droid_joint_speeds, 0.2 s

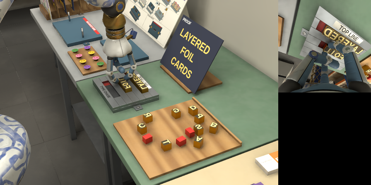R joints -9 45 -14 86 13 50 105, 596 -3 31, 1 0 -100, -40 -91 0, 29, tips 0 29 103, 17 10 147, -17 9 146. Torso joints 540. Base. Camera -186 -798 689, 62 56 -54, 65 -76 -4

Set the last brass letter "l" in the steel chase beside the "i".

[0.00, 0.00, 0.00, 0.00, 0.00, 0.00, 0.00, 0.75, 0.000, 0.000, 0.000, 0.062, 0.018, 0.011, -0.068, 0.020, 0.011, 0.000, 0.000, 0.000, 0.00]
